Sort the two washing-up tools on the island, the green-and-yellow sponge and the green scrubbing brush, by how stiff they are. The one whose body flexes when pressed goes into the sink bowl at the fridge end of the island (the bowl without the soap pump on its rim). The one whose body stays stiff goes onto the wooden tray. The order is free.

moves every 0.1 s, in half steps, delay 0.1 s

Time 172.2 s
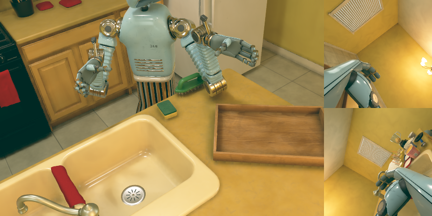C540 R418684522579485440440505420108t516523626i525655627m507655627r489656622l472656603e392758610 L552668519473495404404494527108t516477626i525345627m507345627r489344622l472344603e541743578

hold
R507510504500496504500
R519526512499488511500
R529540518498480517500
R536548521495474522500 L499498502
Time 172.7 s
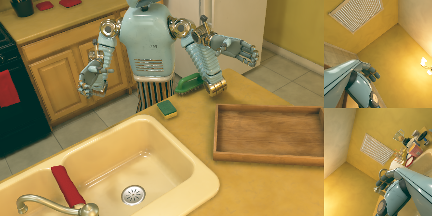C540 R422689524584491447447499415108t516523626i525655627m507655627r489656622l472656603e388759616 L552668519473495404404494527108t516477626i525345627m507345627r489344622l472344603e541743578

R539554521496474525500
R539554521497474523500
R541554522497472523500
R541554524498472526500
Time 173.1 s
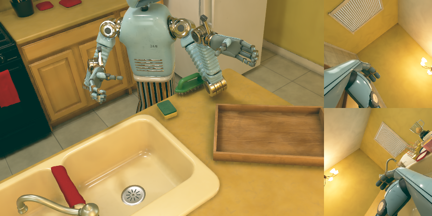C540 R430700529593504463463490408108t516523626i525655627m507655627r489656622l472656603e380759625 L552668519473495404404494527108t516477626i525345627m507345627r489344622l472344603e541743578

R542554522498472526500e435464529
R543554521496472525500e435458520
R541554522497474523500
R541554522499474524500
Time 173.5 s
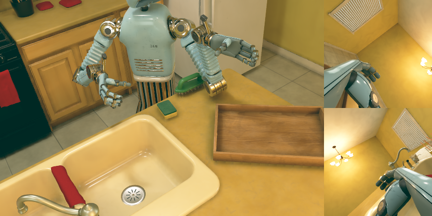C540 R440713535596521482486482403108t516523626i525655627m507655627r489656622l472656603e367753632 L552668519473495404404494527108t516477626i525345627m507345627r489344622l472344603e541743578

R545552522498472526500
R543552521496472525500
R543552521496472525500
R545552522496474525500
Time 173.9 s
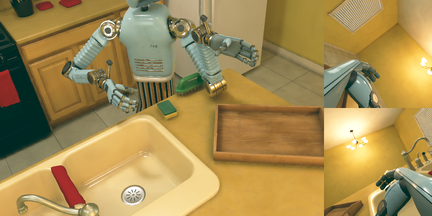C540 R450725540593538501509479403108t516523626i525655627m507655627r489656622l472656603e357742631 L552668519473495404404494527108t516477626i525345627m507345627r489344622l472344603e541743578

R545552522498474526500
R545552522498472526500
R540548519497476523500
R532540517497480519500
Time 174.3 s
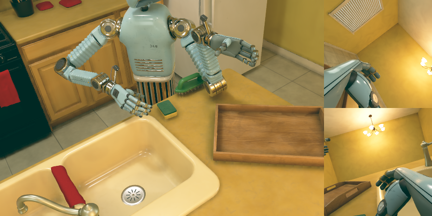C540 R459738546582554517532480407108t516523626i525655627m507655627r489656622l472656603e352732622 L552668519473495404404494527108t516477626i525345627m507345627r489344622l472344603e541743578

R523524512498486512500
R509508505
hold
hold
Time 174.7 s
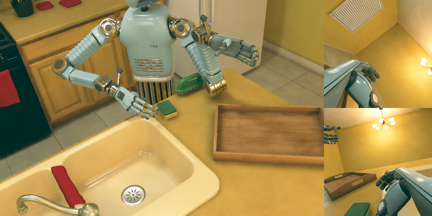C540 R463743548577560523541482411108t516523626i525655627m507655627r489656622l472656603e352728616 L552668519473495404404494527108t516477626i525345627m507345627r489344622l472344603e541743578

hold
R500500500
R506502501
R531506510500496500500
R554512517500492500500
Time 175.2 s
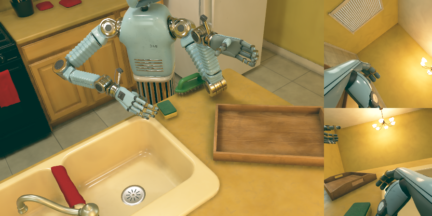C540 R464743548576560523541482411108t516523626i525655627m507655627r489656622l472656603e352729616 L552668519473495404404494527108t516477626i525345627m507345627r489344622l472344603e541743578

R566522521500490500500
R565530523500492500500
R552534521
R539532516
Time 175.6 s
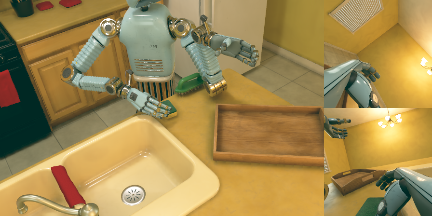C540 R477748553575560528547482414108t516523626i525655627m507655627r489656622l472656603e361738612 L552668519473495404404494527108t516477626i525345627m507345627r489344622l472344603e541743578

R527524512
R518518509
R508510506
hold
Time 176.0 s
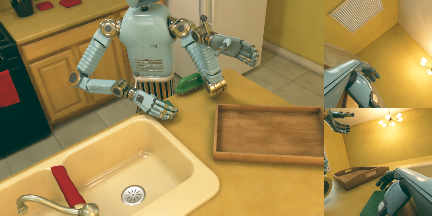C540 R483754556575560528547482413108t516523626i525655627m507655627r489656622l472656603e367746614 L552668519473495404404494527108t516477626i525345627m507345627r489344622l472344603e541743578

hold
Rt500501500i500499500m500499500r500499500l500499501
Rt500508502i500488500m500488500r500488500l501493503
Rt500510502l500491503
Rt500511500i500488500m500488500r500488500l500488501
Rt500511500i500488500m500488500r500488500l500489500
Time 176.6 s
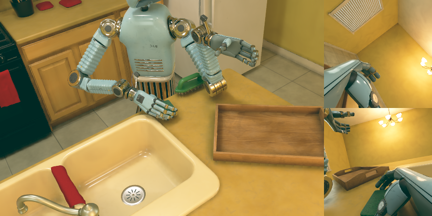C540 R483754556575560528547482413100t516529628i525645627m506646627r489646622l473649607e367746615 L552668519473495404404494527108t516477626i525345627m507345627r489344622l472344603e541743578

Rt500511499i500495500m500495500r500495500l500496499
Ri500495500m500495500r500495500l500496500
Rt500505500i500498500m500496500r500497500
Ri500497500
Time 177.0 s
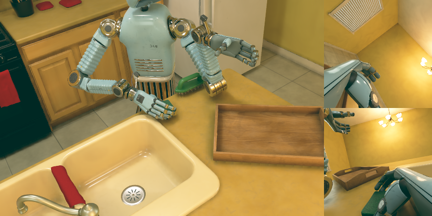C540 R483753556575560528547482413081t516540627i525637627m506638627r489638622l473640606e367746615 L552668519473495404404494527108t516477626i525345627m507345627r489344622l472344603e541743578

Rt500500501i500499500m500499500r500494500l500496500
Rt500499500i500496500m500497500r500493500l500495500
Rt500503501i500493501m500496501
Rt500505500i500493500m500495500
